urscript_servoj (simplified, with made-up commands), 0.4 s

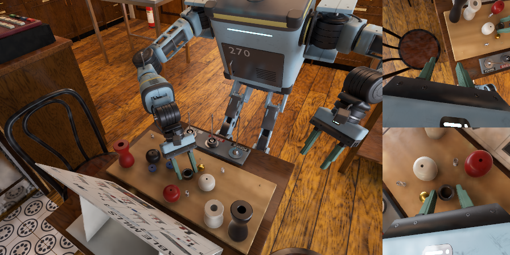R joints 96 21 -82 78 72 -51 -4, 616 -1 790, 28 49 -82, 87 -50 0, 48. L joints 117 77 -86 121 -99 65 -160, 501 338 947, 43 -20 -88, -43 -90 -1, 50. Torso joints 388. Base. Camera 1007 301 1430, -61 -43 -66, -54 84 -5
right: servoj([1.6678, 0.3620, -1.4330, 1.3594, 1.2538, -0.8851, -0.0758])
right: rq_move(144)
left: servoj([2.0338, 1.3521, -1.4992, 2.1161, -1.7259, 1.1393, -2.7906])
left: rq_move(139)
set_torso([0.388])
set_base([0.000, 0.000, 0.0000])

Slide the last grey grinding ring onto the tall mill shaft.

right: rq_move(193)
set_base([0.000, 0.000, -0.0001])
